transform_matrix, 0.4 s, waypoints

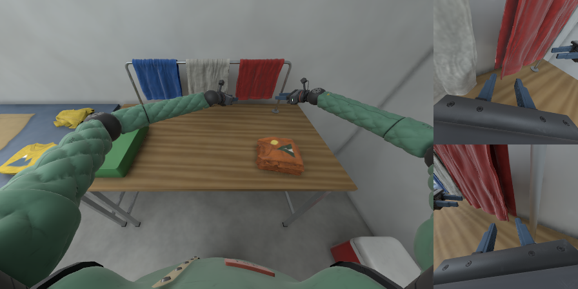R 1004 -402 148, 66 67 -34, 71 -70 0, 40. L 1004 -111 139, 66 -67 -34, -71 -71 0, 39. Base. Head 0 46. Camera 146 -4 609, 69 0 -73, 0 -100 0
right matrix: 0.236 0.713 0.661 1.004 0.245 -0.701 0.670 -0.402 0.941 0.004 -0.340 0.148; gripper: 0.040
left matrix: 0.241 -0.708 0.664 1.004 -0.241 -0.707 -0.665 -0.111 0.940 0.001 -0.341 0.139; gripper: 0.039
base: 0.000 0.000 0.000
head: 0.000 0.803

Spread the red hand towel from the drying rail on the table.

right matrix: 0.235 0.712 0.661 1.027 0.245 -0.702 0.669 -0.372 0.941 0.005 -0.339 0.138
left matrix: 0.242 -0.706 0.665 1.030 -0.241 -0.708 -0.664 -0.142 0.940 0.000 -0.341 0.125
